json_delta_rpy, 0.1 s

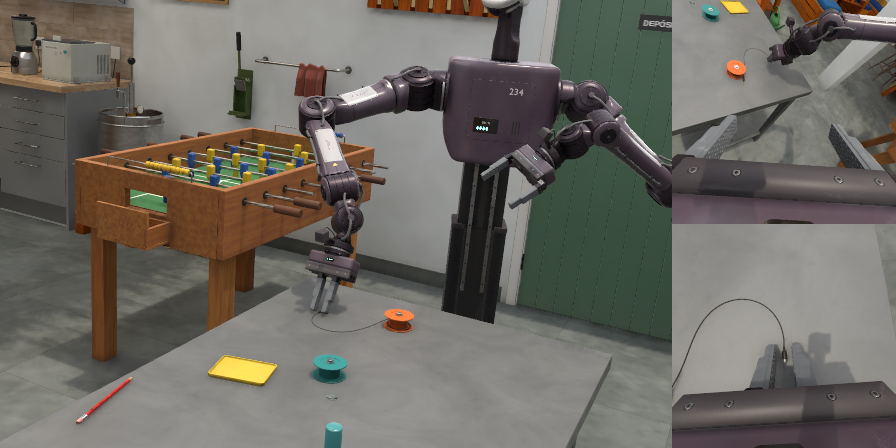R 591 -383 15, 47 -18 -86, -35 -94 0, 18. L 368 1 279, 28 -77 -57, -77 -53 35, 110. Base. Camera 2264 -188 688, -96 -10 -27, -12 99 7

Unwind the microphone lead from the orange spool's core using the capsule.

{"right": {"position": {"x": 0.4, "y": 0.3, "z": 0.0}, "grip": 0.13}}
